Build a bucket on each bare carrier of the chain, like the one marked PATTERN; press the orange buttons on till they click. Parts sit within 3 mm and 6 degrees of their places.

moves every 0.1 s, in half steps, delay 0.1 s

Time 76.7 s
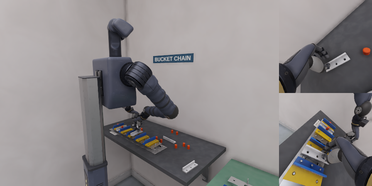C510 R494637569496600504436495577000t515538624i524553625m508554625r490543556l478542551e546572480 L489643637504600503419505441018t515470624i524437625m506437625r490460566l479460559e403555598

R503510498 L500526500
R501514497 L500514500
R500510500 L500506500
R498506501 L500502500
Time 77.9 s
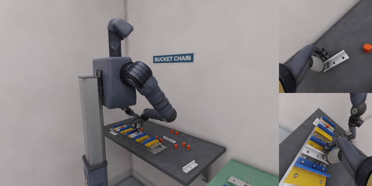C510 R494641568496600504439494579000t515538624i525553625m508554625r490543556l478542551e543575478 L489649637504600503419505441011t515466624i524440625m506441625r490460566l479460559e405559597

R500508500 Lt500496500i500504500m500505500
Lt500496500i500504500m500505500
R499502498 Lt500501500i500504500m501500500
Lm500499500
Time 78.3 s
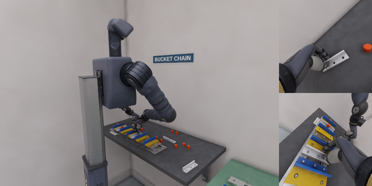C510 R494642568496600505439494579000t515538624i525553625m508554625r490543556l478542551e543575478 L489649637504600503419505441004t515463625i524444625m506445626r490460566l479460559e405559597

Lt501490497i499503499m500505498r500500499
Lt502480493i498506497m499509496r500500497l500500498
Lt503474489i498509496m499512494
R500502500t504519493i497491496m498491495 Lt503476490r500500497l501500497
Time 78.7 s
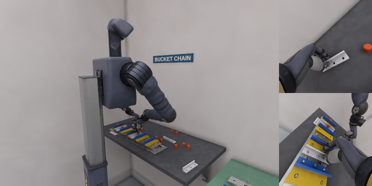C510 R494642568496600505439494579000t515538624i525553625m508554625r490543556l478542551e543575478 L489649637504600503419505441002t515463624i524446625m507446626r490460566l479460559e405559597

Rt501506498i499497499m499497499 Li498511495m499512493r500500497
R500504500t500499500i500501500m500501500 L500498500r500500497l501499498
Rt500498500i500502500m501502500 L499488498500498500500m498512494r500500497l500500498
R500500500t500498500i500504500m501504500 L498474494500494500500
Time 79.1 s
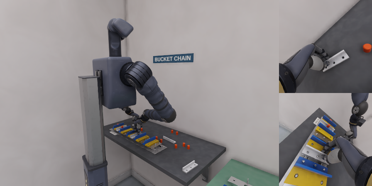C510 R494642568496600505439494579002t515536625i524553625m507554625r490543556l478542551e543575478 L489649637504600503419505441000t515461624i524446625m508446625r490460562l479460556e405559597

R500490500t501497499i500506500m501505500 L493450478498482501500i498510496r500500497l500500498
R502474499t501495499i501510500m500507500r500498503l500499501 L488428458498466501500e455496470
R506446494500502500500t500496500i500506500m499505500r500497504l501498505 L478430429500444500500e453532433
R515424486500504500500t500499500r500498506l500499504 L469446406501422502500r500499498l500499498e467574396
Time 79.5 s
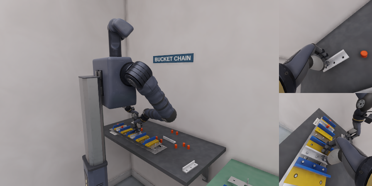C510 R494640569496600504439494579011t515533624i524559625m508559625r490543557l478541551e544575478 L488639632503600502429504430000t515461624i524446625m506446625r490460559l479460553e398557593

R537418465499510498500m499500500r500499503l500499503 L462468396501410502500e495600373
R563430446499518498500r500500502l500500502 L462488392503404501500e523604362
R582458428499526498500r500500502 L464500388501404502500r499498499l500499499e546596359
R597482417497530499500l501500502 L467502388498404501500e561580364
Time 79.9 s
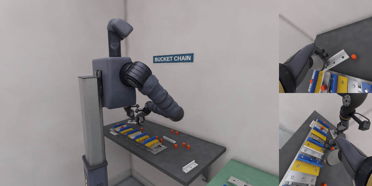C510 R502624561497600504446495584015t515532624i524562625m507562625r490540562l478540556e554571469 L479631611501600505485505401000t515461624i524446625m506446625r491459557l478459551e396576567

R602496411497532499500r500500502 L467502393498408501500e565560375
R604500410497532499500r500500502l500500502 L470502401499418503500e562542392
R601500409497530499500r500500502l500500502 L479506423499438503500e548526419
R602500411497530499500r500500502 L487512449498460501500
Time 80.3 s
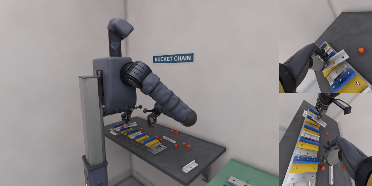C510 R524621542499600504468496594015t515532624i524562625m507562625r490540564l478540558e562569444 L471631588498600504551505414000t515461624i524446625m506446625r490458556l478458551e408589540

R602500414497532499500 L494522475498480501500
R602500414497532499500 L499528491500492500500
R602500411497532499500 L502524499
R602500411497532499500 L502514499
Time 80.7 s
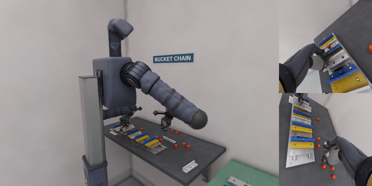C510 R547621523500600503491497600015t515532624i524562625m507562625r490540566l478540559e564562420 L469635581497600504567505426000t515461624i524446625m506446625r490458556l478458551e413590532

R602500411497532499500 L502506499
R602502411497530499500
R598500416499530498500
R589500424500528500500
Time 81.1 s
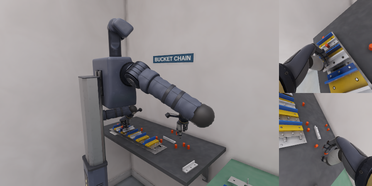C510 R570621503500600501515499599015t515532624i524562625m507562625r490540566l478540559e562551402 L470637581497600504567505426000t515461624i524446625m506446625r490458556l478458551e413591532

R568504440498520501500 Lt501478491r500499500
R546506461497514499500
R524514482
R506522494500502500500
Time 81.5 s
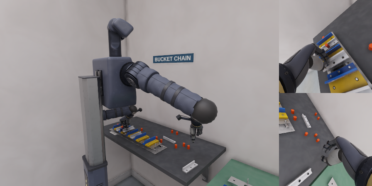C510 R586621490500600500531500595015t515532624i524562625m507562625r490540566l478540559e561545394 L470637581497600504567505426000t515461624i524446625m506446625r490457556l478458551e413591532

R499518498
R500510500
hold
hold
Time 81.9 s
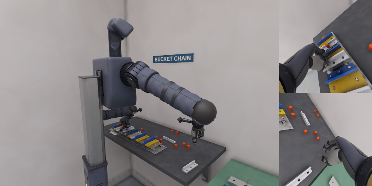C510 R587625489500600500532500595015t515532624i524562625m507562625r490540566l478540559e560546394 L470637581497600504567505426000t515461624i524446625m506446625r490457556l478458551e413591532

hold
L500504500500502500500
L497508499502504499500
L497512499
L500512500
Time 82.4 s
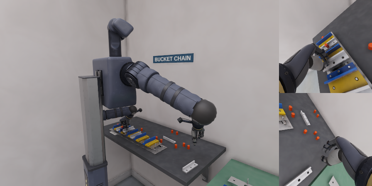C510 R587625489500600500532500595015t515532624i524562625m507562625r490540566l478540559e560546394 L470638581497600504566505425000t515461624i524446625m506446625r490457556l478458551e412590532

L500510500
L500508500
hold
hold
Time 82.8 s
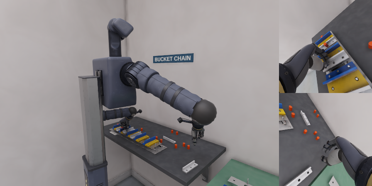C510 R587625489500600500532500595015t515532624i524562625m507562625r490540566l478540559e560546395 L470640581497600504566505425000t515461624i524446625m506446625r490457556l478458551e412590531

hold
L500504500
L500508500
L500508500
L500508500
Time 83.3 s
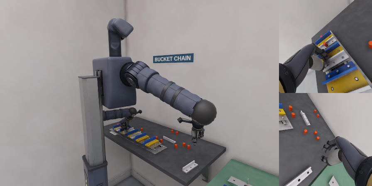C510 R587625489500600500532500595015t515532624i524562625m507562625r490540566l478540559e560546395 L470641581497600504566505425000t515461624i524446625m506446625r490457556l478458551e412590531

hold
L500502500
hold
hold
L500502500t501483494i498508497m499509495
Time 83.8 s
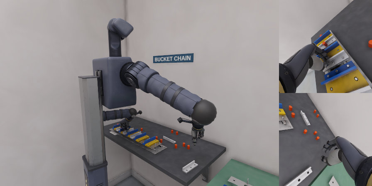C510 R587625489500600500532500595015t515532624i524562625m507562625r490540566l478540559e560546395 L470642581497600504566505425000t515461624i524446625m506446625r490457556l478458551e412590531

Lt500494498i499503499m500503498
Lt500501500i500499500m500499500
L499500498
L500488500t500501500i500498500m500498501
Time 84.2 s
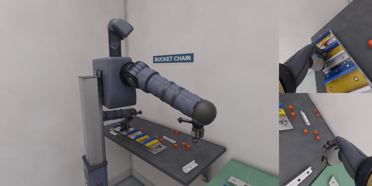C510 R587625489500600500532500595015t515532624i524562625m507562625r490540566l478540559e560546395 L470642581497600504566505425002t515463624i524445625m506446625r490457556l478458551e412590531

L506474498500504500500t500502500i500497500m500497500e499502510
Re504496502 L526460493500516500500t500506500i500493500m500492500r500501502l500501501e505504518
L552456486500530500500l500502504e513506525
R500500500 L585472477500548500500r500502506l501503504
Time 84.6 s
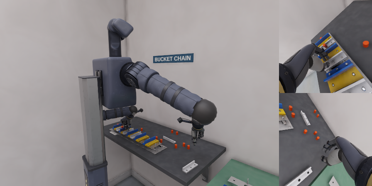C510 R587625489500600500532500595015t515532624i524562625m507562625r490540566l478540559e561546395 L474636580498600504559505419012t515467624i524440625m506440625r490458557l478459551e412591533

L611490470498562501500r500501504l501501505
L627498464498570501500
L632500461500574500500r500500502l500500503e554512548
L632500461499576498500r500500502l500501502
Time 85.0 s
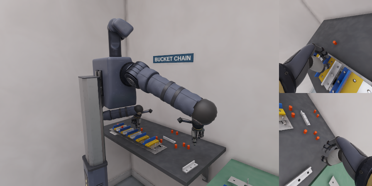C510 R587625489500600500532500595015t515532624i524562625m507562625r490540566l478540559e561546395 L499633573499600505515505401018t515470624i524437625m506436626r490459562l479460557e421594540

L633502463499576498500r500500502l500500502
L633502463499574498500r500500502
L633500463497574499500r500500502l501500501
L628500463497572499500e577494550
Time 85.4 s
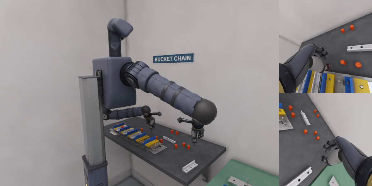C510 R587625489500600500532500595015t515532624i524562625m507562625r490540566l478540559e561546395 L528634564501600505459505409018t515470624i524437625m506436626r490459564l478461559e435595550

L621502466499568498500
L591508475499552498500r500501501
L560514483499536498500
L531528490499520498500
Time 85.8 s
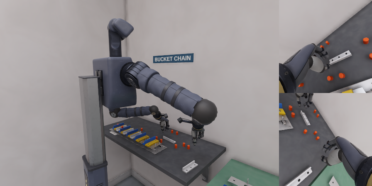C510 R587625489500600500532500595015t515532624i524562625m507562625r490540566l478540559e561546395 L551635558502600504424504435018t515470624i524437625m506436626r490460566l479461559e451593559

L511538495
L502532499
L500518500
L498508501
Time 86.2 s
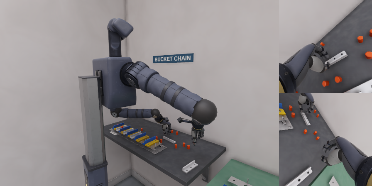C510 R587625489500600500532500595015t515532624i524562625m507562625r490540566l478540559e561546395 L554642557503600503420504440018t515470624i524437625m506436626r490460566l479461559e453593559

hold
hold
hold
L500504500
L500512500499500498500
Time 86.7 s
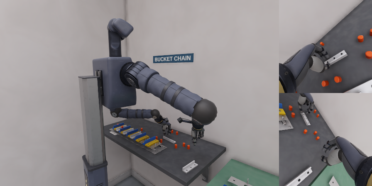C510 R587625489500600500532500595015t515532624i524562625m507562625r490540566l478540559e561546395 L554642557503600503420505440018t515470624i524437625m506436626r490460566l479461559e453593559

L500524500
L500530500
L500524500
L500516500t500496500i500503500m500505500
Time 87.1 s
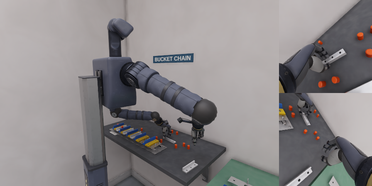C510 R587625489500600500532500595015t515532624i524562625m507562625r490540566l478540559e561546395 L554647557504600503420505440018t515470624i524437625m506436626r490460566l479461559e453593558

L500508500t500495500i500504500
L500504500t500495500i500504500m500506500
Lt500495500i500504500m500506500
Lt500495500i500504500m500506500
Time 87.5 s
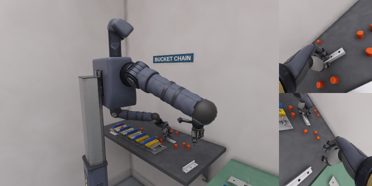C510 R587625489500600500532500595015t515532624i524562625m507562625r490540566l478540559e561546395 L554649557504600503420505440009t515465624i524441625m506442626r490460566l479461559e453593558

Lt500495500i500504500m500506500
Lt500500499i499505500m500501499
Lt500500499i499505500
Lt501493498i499502499m500505498
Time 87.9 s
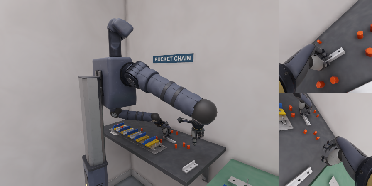C510 R587625489500600500532500595015t515532624i524562625m507562625r490540566l478540559e561546395 L554649557504600503420505440004t515464625i524445626m507445626r490460566l479461559e453593558

Lt502483495i499504498m499509497r500499498l500500498
Lt503474491i498507496m499512495r500500497
Lt503473489i498510495m499513493l501500497
Lt502475489i497511495m499513493r500500497
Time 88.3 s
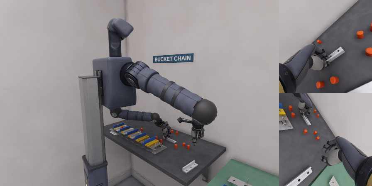C510 R587625489500600500532500595015t515532624i524562625m507562625r490540566l478540559e561546395 L554649557504600503420505440001t515461624i524445625m507446626r490460564l479461558e453593558

Rt500499500i500501500m500502500 L500498500r500500497l501499497
R499502498500496500500 L497490499m496513493
R496508493500490500500 L494478499500504500500r500500497l500500498
R489514483500474500500t500499500 L486458497500514500500t501476490l500500498e484494531
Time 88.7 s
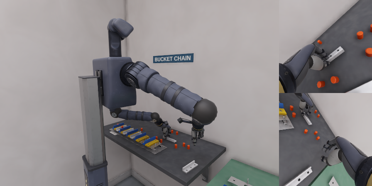C510 R586626488500600500530500595017t515531624i524563625m507563625r490540566l478540559e561546395 L554648557504600503420505440000t516461624i523445625m509447626r490460561l479460555e453594558

R484518475502458499500 L478438495500524500500
R483518470503452501500e511474498 L469442496498532501500i499511496r500499497l500499498
R482516469503450501500 L461458494498538501500
R483514470503450501500 L458468494500542500500m496514492
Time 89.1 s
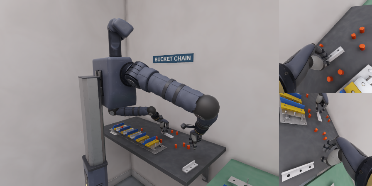C510 R583630482500600501500499600018t515530624i524563625m507564625r490540566l478540559e562542394 L548636556504600502410505457000t516461624i523445625m509447626r490460558l479460552e447591567

R478516469503446501500e486524497 L453472490500548500500
R476520463503436501500e485534502 L438482488500566500500i497510496r499499499l500499499
R474524460503432501500 L422492486498582501500
R481524470503446501500 L412498485498588501500
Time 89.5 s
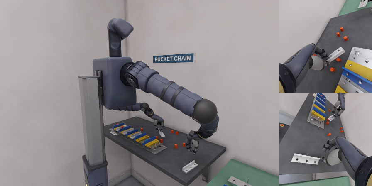C510 R578634475499600503457497590018t515530624i524563625m507564625r490540566l478540559e560545394 L536631553505600501400505500000t516462625i524446625m509447626r490459557l478459551e437583582

R488526481501466502500 L415500485497588499500r500498499
R494528490501484502500 L421502488497582499500
R500528496500494500500 L434502490498570501500
R502520499 L454506491498550501500
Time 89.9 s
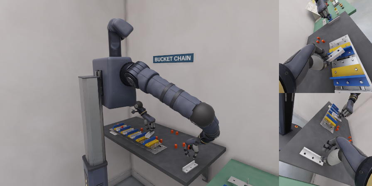C510 R576640471497600504438495578018t515530624i524563625m507564625r490540566l478540559e560550397 L517631550504600497420505560000t516462625i523445625m509447626r490457556l478459551e430564603

R500510500 L472512494498530501500
L486522497500514500500
R500500500 L496526500i498509496m496515491
L500520500498502501500
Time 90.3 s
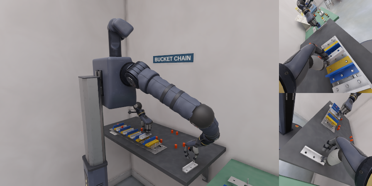C510 R576642471497600504438495578018t515530624i524563625m507564625r490540566l478540559e560551398 L512635549503600497433505574000t516462625i523445625m509447626r490457556l478459551e432559607

L500512500
Lt501476490m499514492
L500502500
Li499510496m501513493
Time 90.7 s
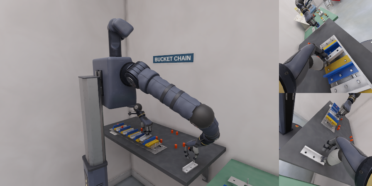C510 R576642471497600504438495578018t515530624i524563625m507564625r490540566l478540559e560551398 L512637549503600496434505575000t515461624i523445625m503448625r490457556l478459551e432560606

Lt501476490i499511496m504510495
Lm502511494
Lt498476490i498510496m496514492
hold
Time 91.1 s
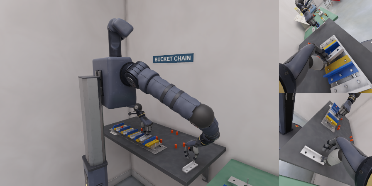C510 R576642471497600504438496578018t515530624i524563625m507564625r490540566l478540559e560551398 L512637549503600496434505575000t517462625i525445625m507448625r490457556l478459551e432560606

hold
L501498502502508499500
L501496502503516501500t498476490i497508497
L501496502503518501500
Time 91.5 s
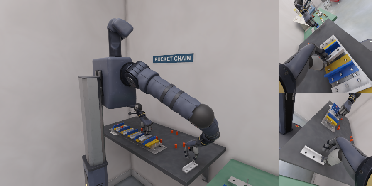C510 R576642471497600504438496578018t515530624i524563625m507564625r490540566l478540559e560551398 L512637549503600497437505577000t517462625i525445625m508448625r490457556l478459551e433560606

L503496501502518499500
L502496499502512499500
L500496500
L498502501
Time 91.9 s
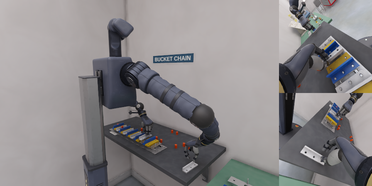C510 R576642471497600504438496578018t515530624i524563625m507564625r490540566l478540559e560551398 L512636549503600498445503584000t517462625i524445625m508448625r490457556l478459551e436559607

L498506501
L499506498
hold
Lt497476490i498509496
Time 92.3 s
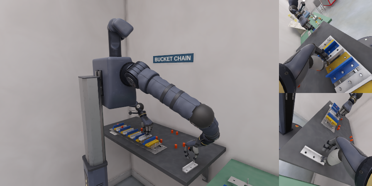C510 R576642471497600504438496578018t515530624i524563625m507564625r490540566l478540559e560551398 L512637549503600498445503584000t517462625i524445625m508448625r490457556l478459551e436559607

hold
hold
R500506500 L500504500498500501500
R500514500 L499508498
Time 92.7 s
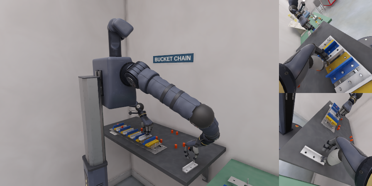C510 R576642471497600504438496578018t515530624i524563625m507564625r490540566l478540559e560551398 L512637549503600498445503584000t516462625i524445625m508448625r490457556l478459551e436559607

R499524498 L499510498498502501500
R499532498 L500512500
R500528500 L500510500
R500516500 L498506501
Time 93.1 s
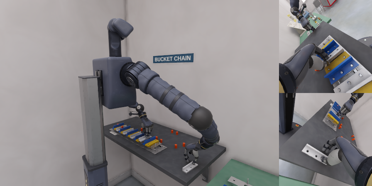C510 R576648471497600504438495578018t515530624i524563625m507564625r490540566l478540559e559554400 L512640549502600497446504584000t516462625i524445625m508448625r490457556l478459551e437560606

R498506501 Lt496476490i499508497
L500500500
R500500500
hold
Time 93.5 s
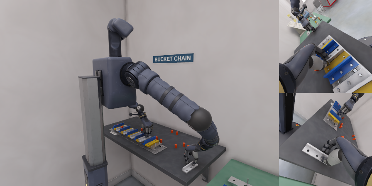C510 R576649471497600504438495578018t515530624i524563625m507564625r490540566l478540559e559555401 L512640549502600497446504584000t516462625i525445625m508448625r490457556l478459551e437561606

Rt500503500i499496500m500496500 L500500500
R500500500t500504500 L500504500
R500502500i500495500m500496500 L500508500
Rt500504500i500495500m500495500 L498510501
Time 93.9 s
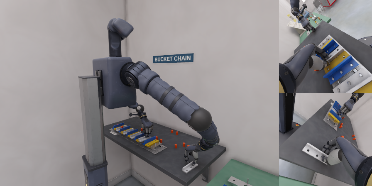C510 R576649471497600504438496578012t515533624i523560625m507560625r490540566l478540559e559556401 L512641549502600497446504584000t516462625i525445625m508448625r490457556l478459551e437561606

R500500500t500503500i500495500 L500508500
Rt500503500i500495500m500495500 L499506498
Rt500504500i500495500m500495500
Rt500499500i500499500m500495500
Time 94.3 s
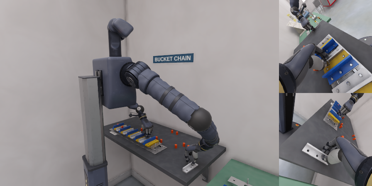C510 R576649471497600504438495578005t515536624i524555626m507556625r490540566l478540559e559556401 L512642549502600497446504584000t516462625i525445625m508448625r490457556l478459551e437561606

Rt500504499i499497499m499499499
Rt501514495i498494497m499495497r500500498l501500498
Rt502523491i498490496m499493495r500500497
Rt503524490i498489495m499490495l501500497 L500504500t496482493i498505498m497511494
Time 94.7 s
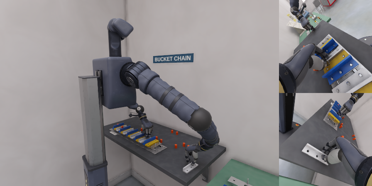C510 R576649471497600504438496578002t515537624i523553625m506554625r490540565l479540559e559556401 L512642549502600497446504584000t516462625i525445625m508448625r490457556l478459551e437561606

Ri497488495r500500497 Lt499494498i499502499m499504498
Rm499489495r500500497l501500498 L498506501t500501500i500499500m501499500
Rl500500498 L500506500t500502500i501498500m502498500
Rr500500497l500500498 L498504501t500504500i501497500m501497500
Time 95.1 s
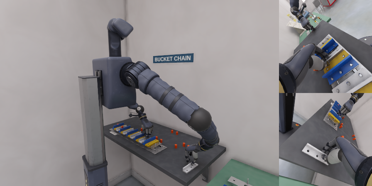C510 R576649471497600504438496578001t515538624i523553625m506553625r490540562l479540556e559556401 L512642549502600497446504584003t517462625i525443625m508446626r490457556l478459551e437561606

L497496499t500505500i500496500m500497499
Rr500501497l500501498 L497482499t499508500i500494500m500491499r500502504l500500503
L500456500t499505500i499497500m499493500l500501503e498478515
L500440500t499502500i499499500m499496500r500502507l501502506
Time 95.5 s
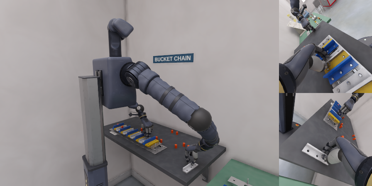C510 R576649471497600504438495578000t515538624i523553625m507553625r490540559l479540553e559556401 L512639549502600497446504584014t516468625i525438625m508440625r490458558l478459552e437561606

Rr500501498l500501498 L500450500t499499500r500500504l500501504
L500470500r500500503l500500503
L500486500i499500500r500500502l500500502
Rr499501499 Lr500500502
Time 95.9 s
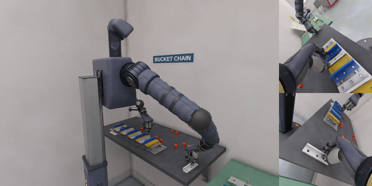C510 R576649471497600504438495578000t515538624i523553625m507553625r490541557l478541551e559556401 L512630549502600497446504584016t515469625i524438625m507438625r490459563l478460557e436556609

Lr500500502
Lr500500502l501500501
hold
Lt500504501i500494502m499504498
Lt499518502i498479503m498514486
Lt500533501i497466501m499520467
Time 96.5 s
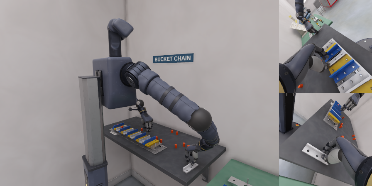C510 R576649471497600504438496578000t515538624i523553625m507553625r490542556l478542551e559556401 L512630549502600497446504584016t515469625i523437626m507439625r490459566l479460559e436556609

Lt500538498i493464497m500512459r500501500l500501501
Lt501528496m501503467
Li495489497m501499482
Lm500501492
